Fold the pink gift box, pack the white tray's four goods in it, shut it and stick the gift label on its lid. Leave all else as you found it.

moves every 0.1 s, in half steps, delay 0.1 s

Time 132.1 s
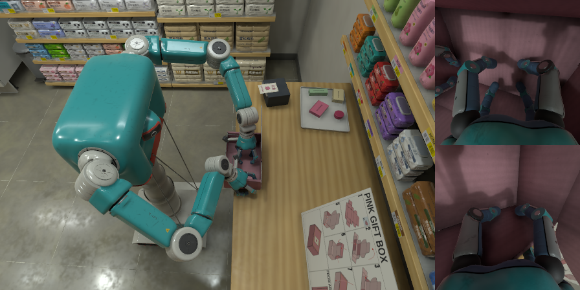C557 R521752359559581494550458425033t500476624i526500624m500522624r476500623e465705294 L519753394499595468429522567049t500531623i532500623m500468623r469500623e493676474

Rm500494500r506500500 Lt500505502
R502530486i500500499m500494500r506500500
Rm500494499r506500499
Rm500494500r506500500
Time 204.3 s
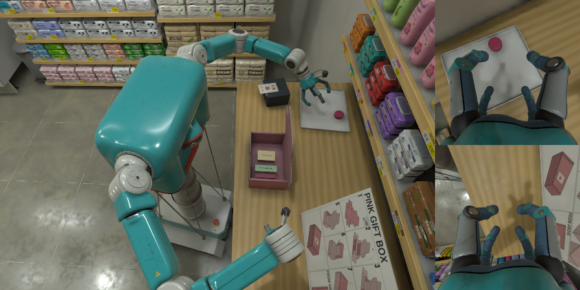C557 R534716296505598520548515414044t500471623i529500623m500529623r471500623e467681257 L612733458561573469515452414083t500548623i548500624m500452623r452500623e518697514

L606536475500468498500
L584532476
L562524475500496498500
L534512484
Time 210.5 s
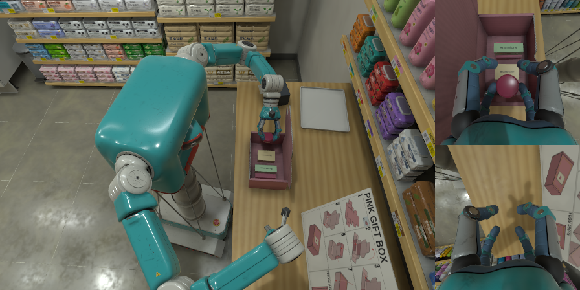C557 R535716296505598520548515414044t500471623i529500623m500529623r471500623e467680257 L541728398494573432425452455052t500530623i531500623m500465624r464500624e524704503

L496560465m500525491r526500491
L498560486m500526491r527500491
L501548494m500527490r528500490
L500532500
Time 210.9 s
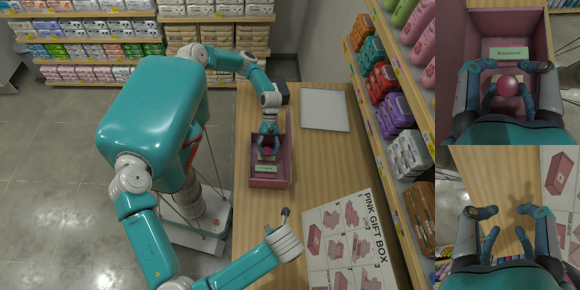C557 R534716296505598520548515414044t500471623i529500623m500529623r471500623e467680257 L540741393494573432425452456052t500530623i531500623m500465624r464500624e522712498

L498516502m500528489r529500489
Lm500529489r530500489
Lr530500489
Lm500530488r531500488
Lm500531487
L500498500500500500500m500532487r532500488
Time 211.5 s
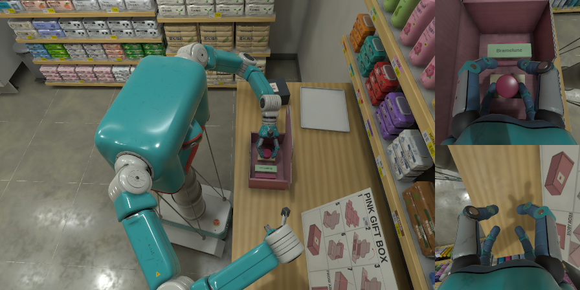C557 R534716296505598520548515414044t500471623i529500623m500529623r471500623e467680257 L540743393494573432424452456052t500530623i531500623m500465624r465500623e521712498

Lr533500487
Lm500533486
L498498502r534500486
L498498500m500534485
L500498500m500535485r535500486
Lm500535484r536500485
Lm500536484
Lt500507500i506500500m500531486r531500487
Lt500515500i515500500m500523490r523500491
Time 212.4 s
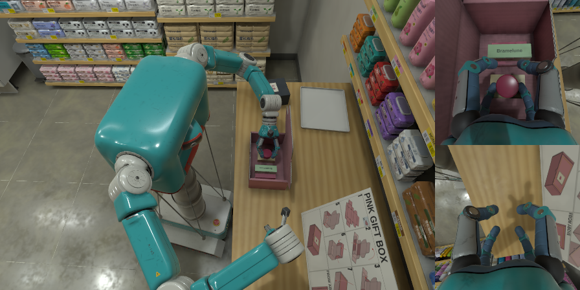C557 R534716296505598520548515414044t500471623i529500623m500529623r471500623e467680257 L541743393494573432424452456053t500532623i532500623m500465624r465500623e521712498

Lm500522490r521500492
Li510500500m500520491r520500492
Lt500503500i504500500m500519492r518500493
Lm500517494r516500494
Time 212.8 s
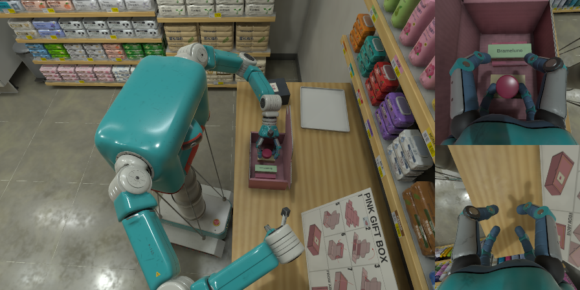C557 R534716296505598520548515414044t500471623i529500623m500529623r471500623e467680257 L541743393494573432424452456067t500545623i545500623m500464622r464500622e521712498

Lm500515495r515500495
Lm500514496r513500496
Lm500512497r512500497
Lm500510498r510500498
Lm500509499r509500498
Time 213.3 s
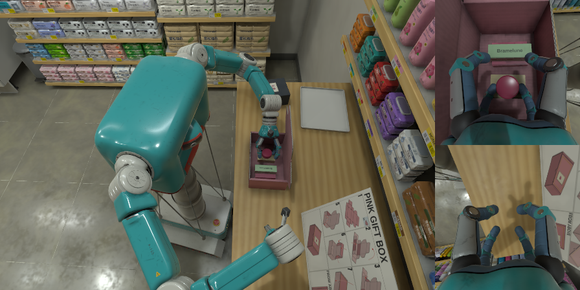C557 R534716296505598520548515414044t500471623i529500623m500529623r471500623e467680257 L541743393494573432424452456067t500545623i545500623m500464621r464500622e521712498

Lm500507499r507500499
Lm500506500r506500499
Lm500505500r504500500
Lm500503500r502500500
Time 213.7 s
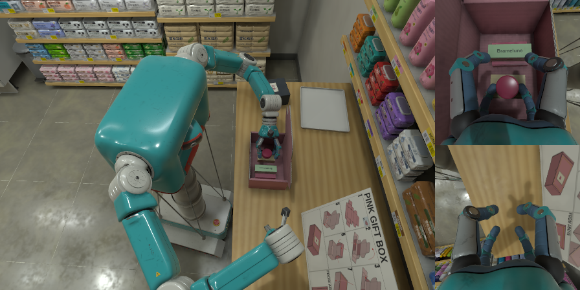C557 R534716296505598520548515414044t500471623i529500623m500529623r471500623e467680257 L541743393494573431424452456069t500545623i545500623m500462623r463500622e521712498

Lm500502500r501500500
Lm500501500r499500500
Lm500499500r498500500
Lm500498500r497500500
Lm500497501r496500501
Lm500496501r495500501
Lm500496501r495500501
Lm500496500
L498498502r498500500
hold
L498492502
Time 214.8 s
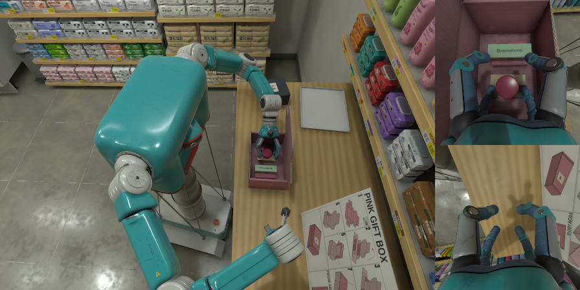C557 R534716296505598520548515414044t500471623i529500623m500529623r471500623e467680257 L540743393494573432424452456076t500545623i545500623m500456623r455500623e521712498

L498480502
L498460504
L495442509502496500500
L492426519506486501500
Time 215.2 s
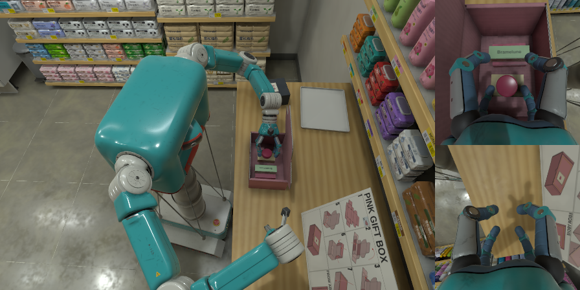C557 R535716296505598520548515414044t500471623i529500623m500529623r471500623e467680257 L540737394494573432425452455076t500545623i545500623m500455623r455500623e523709499

L489426527510480499500
L492452517
L495484505502496500500
hold
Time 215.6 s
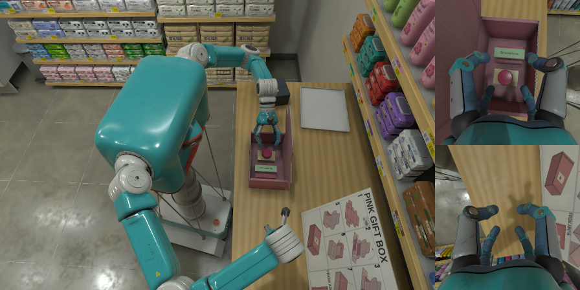C557 R534716296505598520548515414044t500471623i529500623m500529623r471500623e467680257 L539725398501576435429455446076t500545623i545500623m500455623r455500623e525703501

hold
B498500502
B490500512
B476499530
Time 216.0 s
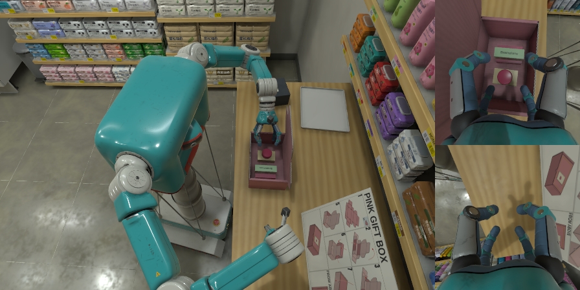C557 R534716296505598520549515414044t500471623i529500623m500529623r471500623e466680258 L539726398501576435430454445076t500545623i545500623m500455623r455500623e522703503

R493494505 B463499545
B458501550
L496496501 B462502551
B471503548
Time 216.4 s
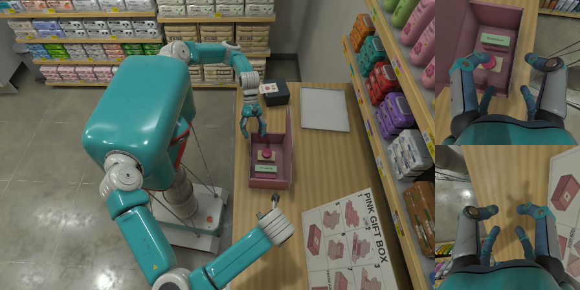C557 R527715309504598520557515419044t500471623i529500623m500529623r471500623e465681265 L521725411508576436436455438076t500545623i545500623m500455623r455500623e493703514

B485503534
L502498498
L504500497
R500498496 L502498496
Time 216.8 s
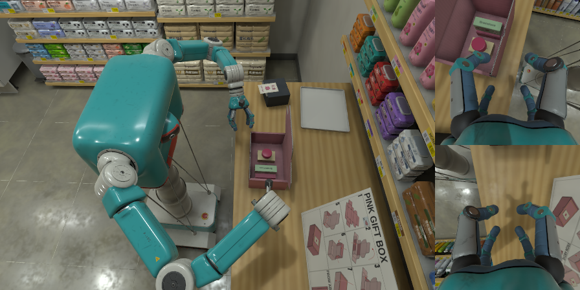C557 R529716318502598521563515424044t500471623i529500623m500529623r471500623e469681268 L515726419513576436440455434076t500545623i545500623m500455623r455500623e483703518

R492494499
hold
hold
hold
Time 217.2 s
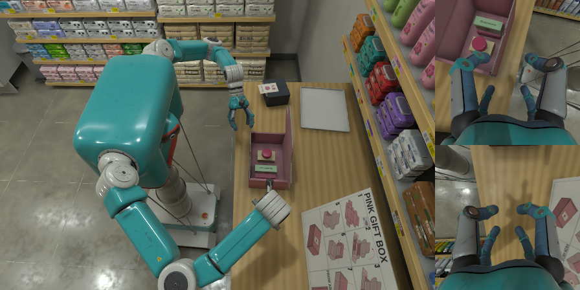C557 R529716318502598521563515424044t500471623i529500623m500529623r471500623e469680268 L515725419513576437441455434076t500545623i545500623m500455623r455500623e483703518

hold
hold
R502486518517518506500t500497500i503500500m500503500r497500500 L520496486502498500500t500492500i493500500m500507500r507500500 B500500500
R507476537535538512500 L541496475506496499500t500488500i488500500m500512500r512500500
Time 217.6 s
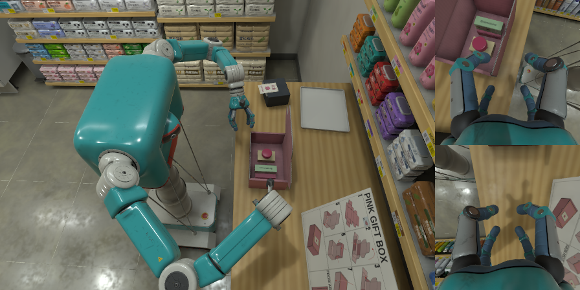C557 R529715318501597522562517423044t500471623i529500623m500529623r471500623e470681268 L515726418513576437441455433076t500545623i545500623m500455623r455500623e484703516

R511476540540544515500i502500500 L544496469506496499500t500488500i488500500m500512500r512500500
R511476540539542513500 L538498472504496500500t500488500i488500500m500512500r512500500
R511474540539542513500 L532496474502494500500t500488500i488500500m500513500r513500500
R511476538538540515500 L525496475502494500500t500488500i487500500m500513500r513500500
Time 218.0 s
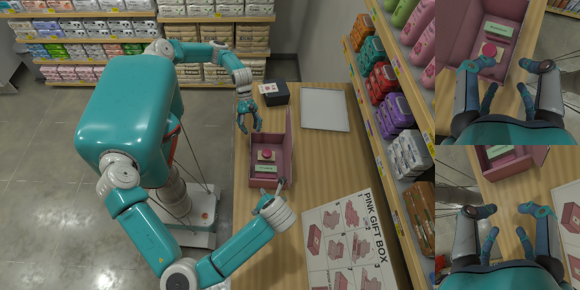C557 R532710328504587549532546417050t500468623i532500623m500532623r469500623e469685269 L525726412515579440443457430048t500530623i531500623m500469624r468500624e492703508

R514478534536538515500 L519498476502494500500t500489500i487500500m500513500r513500500
R516480532535536512500 L517496478500492500500t500496498i493500497m500508497r508500497
R516480532533536510500 L511496479498492500500t500486494i479500490m500521490r521500490
R516480532533534512500 L507496479498492500500t500497499i495500498m500505498r505500498
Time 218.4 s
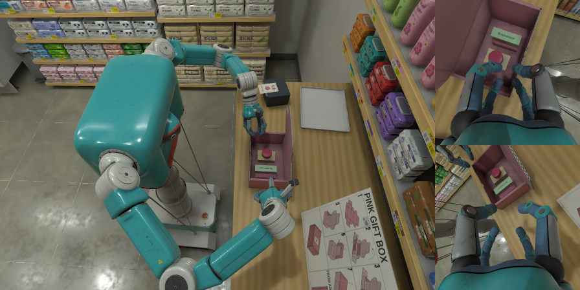C557 R536706336513571569502569428050t500468623i532500623m500532623r468500623e467691269 L530725407517579442447458427023t500519622i518500622m500482622r482500622e495703503

R516482530531530512500 L502498480498490500500t500490496i485500493m500515493r515500493
R519484529531528512500 L498500482494490499500t500504504i507500505m500493505r493500505
R525484527536526521500 L490508485471486490500t500498500i498500500m500502500r502500500
R531482528540522531500 L481516488448482479500t500506504i508500505m500491505r491500505
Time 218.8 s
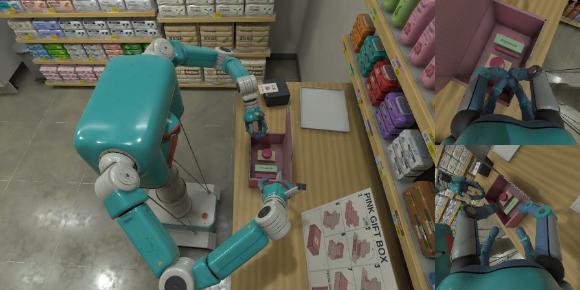C557 R540702343524555580479584449050t500468623i532500623m500532623r468500623e466697271 L530726402523576439452454425009t500512621i510500620m500490620r490500620e492708501

R535484529545514540500 L483530488456486480500
R537484525549510544500 L490540481475492487500t500504502
R536488517545506544500 L500542482489496495500i503500501m500497501r497500501
R529490514536504535500 L503536492
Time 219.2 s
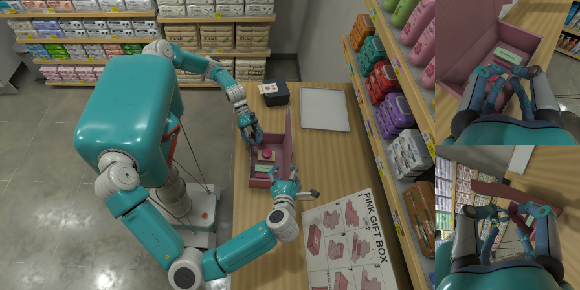C557 R549699349520532593448584483050t500468623i532500623m500532623r468500623e472702280 L528733398537553424453440435019t500517623i516500623m500484623r484500623e479722503

R515492512522502521500 L502524502
R505498505509500509500 L504522502r494500502
R504500499 Lr490500504
Lr487500505
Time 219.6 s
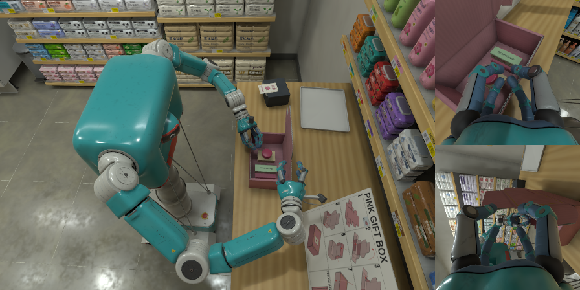C557 R551698351517521596437577495050t500468623i532500623m500532623r468500623e474703283 L528735397537552423452439437020t500517624i517500623m500483623r493500619e478723503

Lr484500506
Lr482500507
Lr481500507
Lr479500508
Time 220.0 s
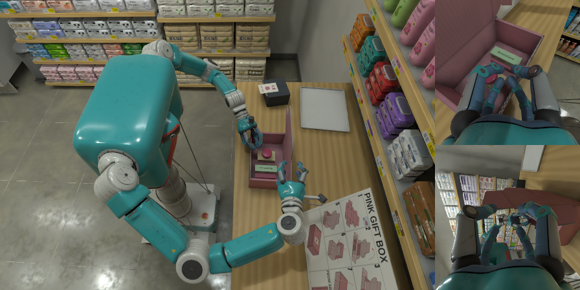C557 R551698351517521596437577495050t500468623i532500623m500532623r468500623e474703283 L528735397537552423453439437020t500517624i517500623m500483623r492500619e478723503

R504500500 Lr478500508
R506502501 Lr476500508
Lr476500507
Lr475500506
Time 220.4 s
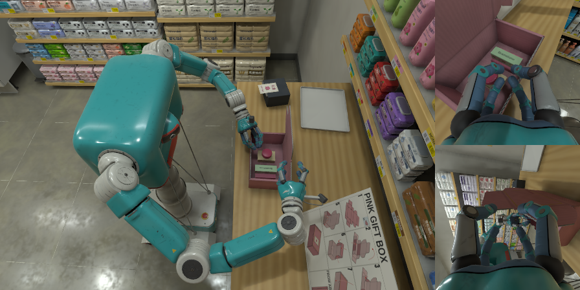C557 R552698351517521596437577494050t500468623i532500623m500532623r468500623e475703283 L528735397537552423453439437020t500517624i517500623m500483623r490500621e478723503

Lr474500506
Lr473500506
R503498510 Lr472500506
R505498537499500496500 Lr472500506
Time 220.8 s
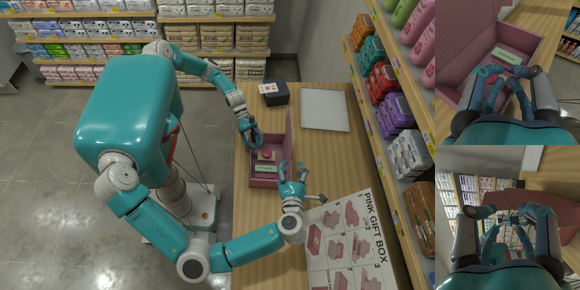C557 R552698351517521596437577495050t500468623i532500623m500532623r468500623e475703284 L528734397537552423453439437020t500517624i517500623m500483623r488500622e479722503

R509500560499500494500 Lr471500506
R507500569499500494500 Lr471500506
R507498559497498490500 Lr470500506
R504496531495494475500 L502524502r469500505
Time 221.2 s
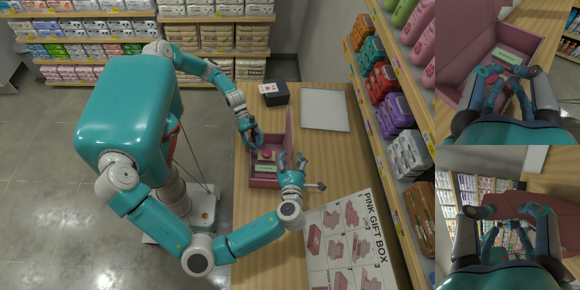C557 R553698364518521596441580493050t500468623i532500623m500532623r468500623e479704289 L529734397537552423453439437020t500517624i517500623m500483623r487500622e479722503

R503494508493490457500
R500494500489488442500 Lr469500505
R496496500488488434500 Lr468500505
R490496501488486434500 Lr468500505
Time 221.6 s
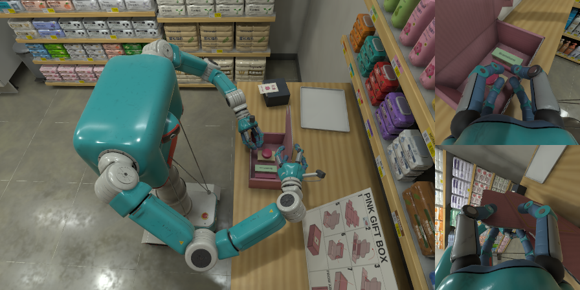C557 R553697367518521596474595484050t500468623i532500623m500532623r468500623e479706291 L529734397537552423453439437020t500517624i517500623m500483623r486500622e479722503

R486498500488486438500 Lr467500505
R484500500489488440500
R484502500490488438500 Lr466500505
R486504500490488438500
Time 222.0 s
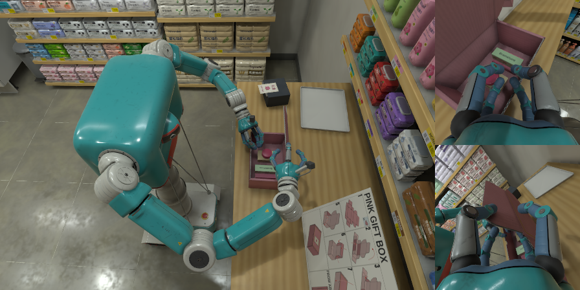C557 R549697367518521596521595476050t500469623i532500623m500532623r468500623e476710291 L529734397537551423453439437020t500517624i517500623m500483623r486500622e479722503

R488504500488486436500 Lr466500505
R490506501488486436500 Lr466500505
R490506501488486436500t500498500 Lr466500505
R490510501488486436500m500500501e491522511
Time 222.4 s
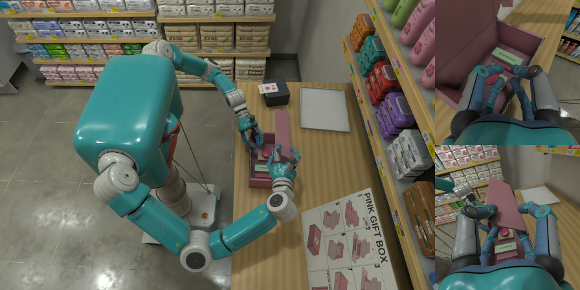C557 R546699367518521596563573473048t500469623i532500623m500531623r468500623e474713291 L529734397537551423453439437020t500517624i517500623m500483623r485500623e479722503

R492512501488486436500 Lr465500505
R496514501488486436500
R498516502488486436500m500502500
R498520502488486436500
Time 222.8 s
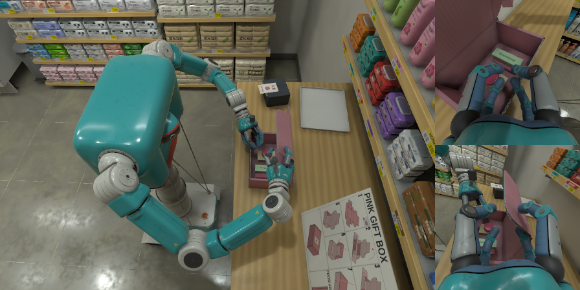C557 R544702367518521596591533476048t500467623i534500623m500529623r468500623e471717294 L529734397537551423453439437020t500517624i517500623m500483623r484500623e479722503

R500522502488486436500t500501500m500504500 Lr465500505
R502524502486484432500i496500500m500506501
R506526503488486436500m500507501
R508530501492490455500i494500499m500509501
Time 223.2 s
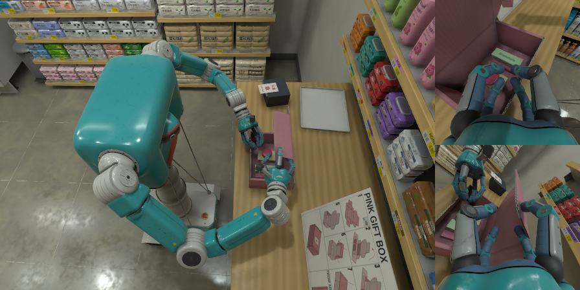C557 R544707367518521596597483485045t500468623i536500624m500526622r468500623e470721296 L529734397537551423452439437020t500517624i517500623m500483623r483500624e479722503

R506538503495494475500i492500499m500510502
R508550503497496492500i491500498m500510501e493526537
R508550499498498502500i491500498m500508501e491540571
R504534499i491500498e493530558 Lr467500504
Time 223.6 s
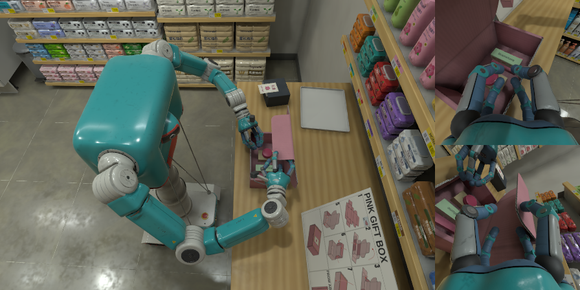C557 R545715367518520596593466489052t500468623i535500624m500534624r468500623e468726304 L529734397537551423452439437020t500517624i517500623m500483623r483500624e479722503

R501508492499500508500i491500498
R498484469502502516500i491500498m500502500
R494462439504504529500i491500498m500500499
R487442408508508545500m500499500 Lr468500503
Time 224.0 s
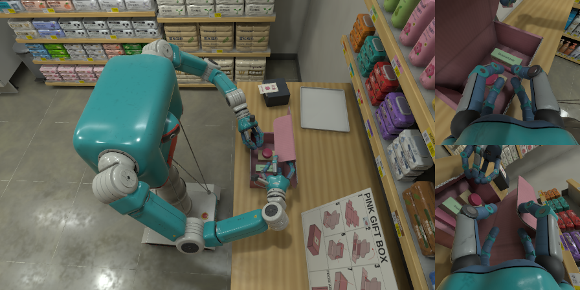C557 R544714363518521596596474488055t500468623i531500623m500537624r468500623e467726303 L529734397537551423453439437020t500517624i517500623m500483623r483500624e479722503

R486442400511512558500m500496500
R492470420510516564500i503500501m500496500
R497496443508520567500i506500501e486492468 Lr468500504
R500508454507524573500e485494474
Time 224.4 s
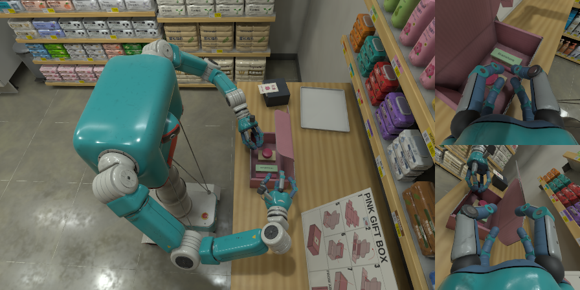C557 R542706344519522596596518476052t500468623i527500622m500534624r468500623e465722291 L529734397537551423453439437020t500517624i517500623m500483623r484500623e479722503

R503512458509526576500
R505512462509528576500 Lr468500504
R506512469505526569500
R505510476505520559500
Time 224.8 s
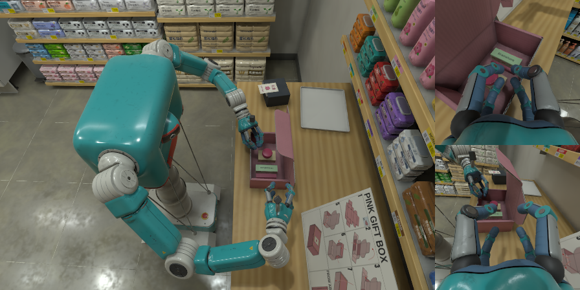C557 R542709335524529592565566462051t500468623i531500623m500533623r468500623e462719285 L529734397537552423453439437020t500517624i517500623m500483623r484500623e479722503

R504508484505516543500
R503504490503510525500
R502502496501504510500
hold
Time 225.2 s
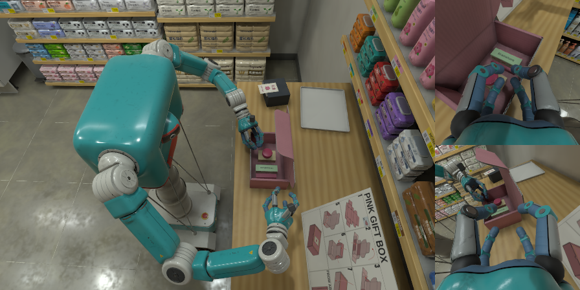C557 R542710332525534591540582458051t500468623i531500623m500533623r468500623e462718283 L529734397537552423453439437020t500517624i517500623m500483623r484500623e479722503

hold
R528530500481498477500t500502500i498500501m500497500r503500500
R558558501465498459500t500511500i490500501m500488500r511500500
R592552506471506472500t500512500i489500500m500487500r512500500
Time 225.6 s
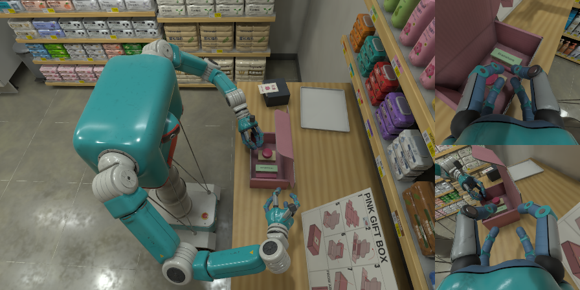C557 R547715332528540587549572451048t500469623i531500623m500531623r470500623e464717285 L529734397537552423453439437020t500517624i517500623m500483623r484500623e479722503

R611532514485516492500t500512500i487500500m500487500r512500500e567472547
R598516537494518501500t500507497i487500495m500488495r512500495
R571508559498514502500t500503500i497500500m500496500r503500500 Lr469500504
R542504566498510502500t500507497i490500495m500489495r510500495
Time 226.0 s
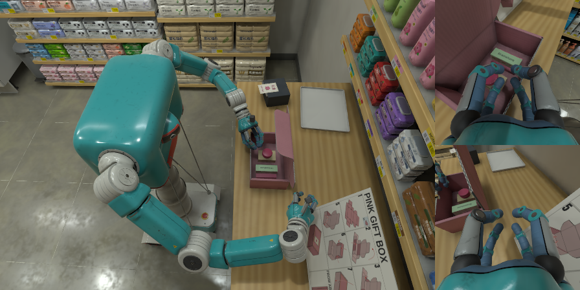C557 R567722337539547580548563439020t500483622i516500622m500516622r484500622e477711295 L529734397537551423453439437020t500517624i517500623m500483623r484500623e479722503

R519502559t500514493i481500489m500480489r519500489
R476502527502500500500t500501500i498500500m500498500r502500500
R438504496502496498500t500504499i494500498m500494498r506500498
R421504486502488498500t500492505i510500506m500510505r490500506e445540471
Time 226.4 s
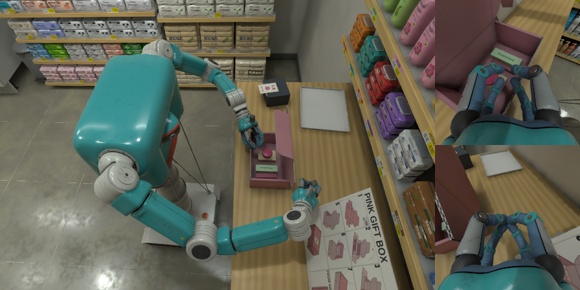C557 R567723347540547578547563438005t500489620i508500619m500508619r492500619e474716295 L529734397537551422453439437020t500517624i517500623m500483623r484500623e479722503

R422504496504482499500t500494503i508500504r492500504e454534480
R429504517504480499500t500492503e461530487
R435506534504482499500e466528498 L502528502
R449504554508492499500t500497501e468532512
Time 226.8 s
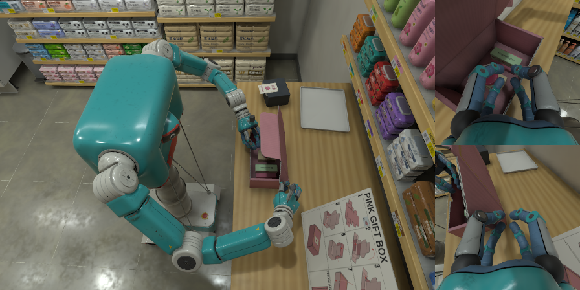C557 R550724348531544584555564446019t500483623i516500623m500516623r485500622e465722292 L528734397537552423453439437020t500517624i517500623m500483623r483500623e479722503

R465504568510504497500t500500501e469538524
R485504575507518489500t500498501e465544534
R502502577503530478500t500496502e464546544
R517502571496540471500t500495502e467544554 Lr471500504
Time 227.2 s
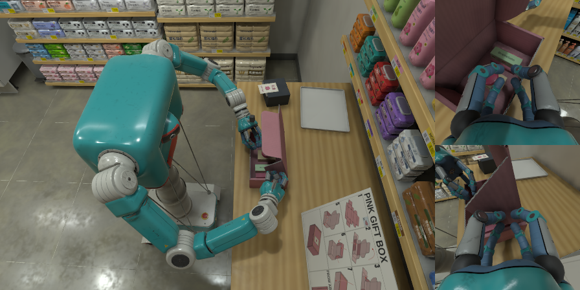C557 R544725362540538583555563445018t500486622i516500623m500517623r484500623e457731299 L529734397537552423453439437020t500517624i517500623m500483623r483500623e479722503

R530498562490544468500t500498501e475540567
R539494539493534477500t500501500i502500501e497522556
R546494518496518487500e518502534
R554496503i503500501
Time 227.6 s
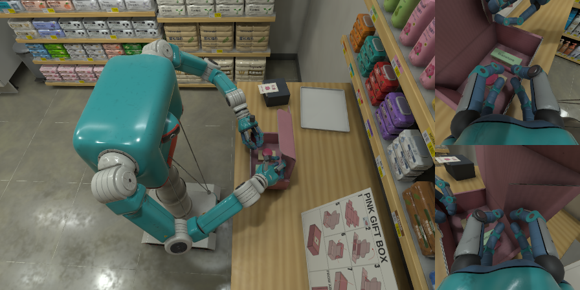C557 R551724372567531567549549428021t500483624i514500622m500517623r483500623e456736310 L529734397537551423453439437020t500517624i517500623m500483623r483500623e479722503

R555496499i504500502 Lr471500505
R541496497500502500500i503500501
R523498497i501500500
Ri499500500m500504502
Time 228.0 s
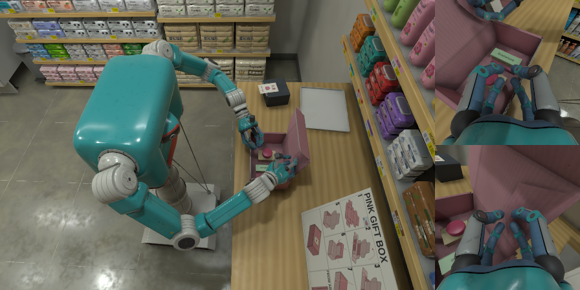C557 R560723372569531566548548427017t500483624i518500624m500514622r483500623e462733311 L529734397537551423453439437020t500517624i517500623m500483623r483500623e479722503

R502500498
R476498495502496502500i499500500m500506503
R447498489503488508500m500506503
R436500480508474519500m500506502
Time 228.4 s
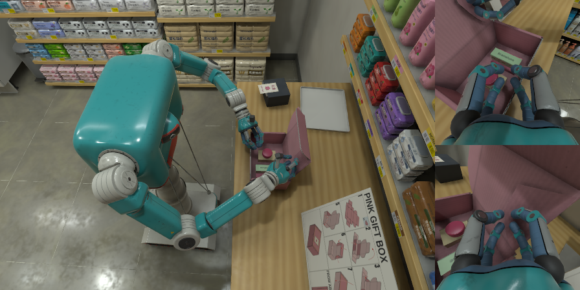C557 R556723372567531568549549428018t500483624i517500623m500515623r483500623e459734308 L529734397537551422453439437020t500517624i517500623m500483623r484500624e479722503

R438498468511460528500m500503501e495482445
R444492447506460529500m500499499
R451486425499468526500
R453478393489482521500m500498499
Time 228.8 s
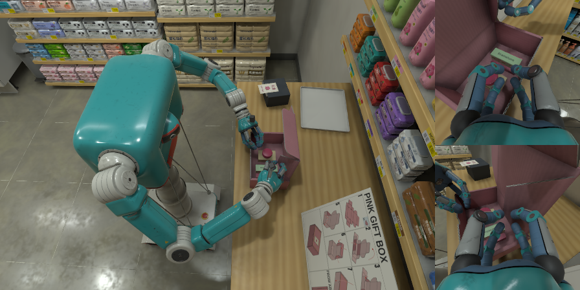C557 R542722363541538583555562444022t500483624i517500623m500519624r483500623e458729294 L529734397537551423453439437020t500517624i517500623m500483623r484500624e479722503

R457474376484492514500
R471480408485498508500e481472445
R488490452491500505500
R498496484
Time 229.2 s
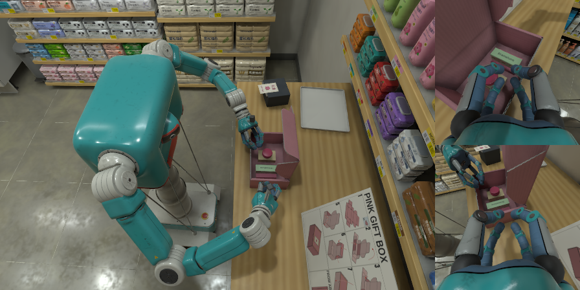C557 R534718341533549581552562441020t500483624i517500623m500517623r483500623e454722282 L529734397537552423453439437020t500517624i517500623m500483623r484500623e479722503

R501498494
hold
hold
R481500506498504500500 L504518502r470500504
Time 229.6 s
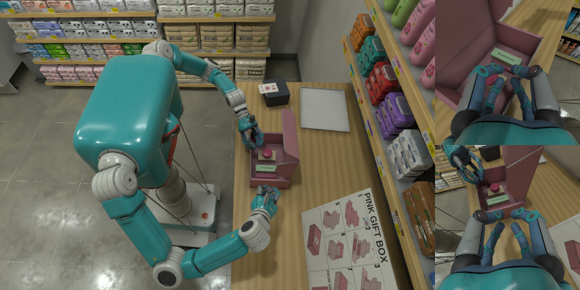C557 R534718340533550580551562441020t500483624i517500623m500517623r483500623e454722281 L529734397537551423453439437020t500517624i517500623m500483623r484500623e479722503

R460502513498510502500 L508506501
R455504519498512502500 L512488501
R463504526498510502500 L512472503r476500503
R470506532498510502500 L504462515r484500502
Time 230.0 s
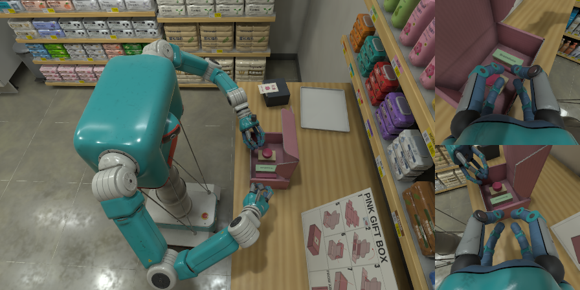C557 R527719343538552577547561436020t500483624i517500623m500517623r483500623e446725280 L531731398537553423453440436020t500517624i517500623m500483623r468500627e482720502

R475506539498510500500 L495456538500502498500r499500500
R480510544498508500500 L481462584500504498500r520500497
R488512549500508502500e498522530 L474470624500504500500r524500496
R494514562500508502500 L481476623500506500500r520500496
